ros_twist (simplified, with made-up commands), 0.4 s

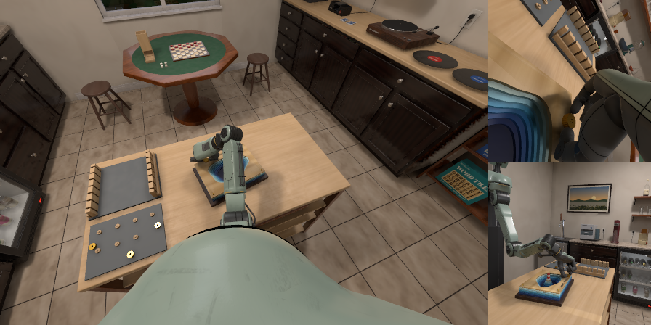R 681 96 63, 36 5 -93, -3 100 4, 16, tips 22 32 128, 23 81 130, 8 53 90, -14 49 79. Base. Camera 103 -11 796, 59 -9 -80, -15 -99 0

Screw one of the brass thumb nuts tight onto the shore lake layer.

twist: {linear: {x: 0.000, y: 0.000, z: 0.000}, angular: {x: 0.00, y: 0.00, z: -0.04}}
gripper: {position: 0.009}
thumb: {thumb_x: 0.000, thumb_y: 0.007, thumb_z: 0.000}
index: {index_x: 0.004, index_y: -0.014, index_z: 0.001}
middle: {middle_x: 0.000, middle_y: 0.000, middle_z: 0.000}
ring: {ring_x: 0.000, ring_y: 0.000, ring_z: 0.000}
cmd_vel: {linear: {x: 0.000, y: 0.000}, angular: {z: 0.000}}
